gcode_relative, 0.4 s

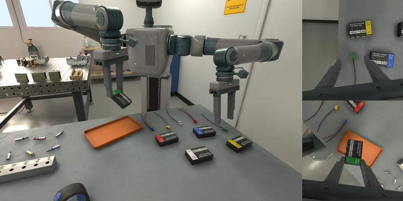R 590 72 175, -5 -5 -100, 99 -16 -4, 49. L 422 503 54, 14 16 -98, 77 -64 0, 72. Camera 1085 414 395, -86 -32 -40, -36 93 1

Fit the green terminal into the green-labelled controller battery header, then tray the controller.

T1 G91 G1 X-7.9 Y-7.3 Z9.1 A-4.7 B-0.8 C-11.4 S39.4
T2 G91 G1 X-1.0 Y0.2 Z-7.7
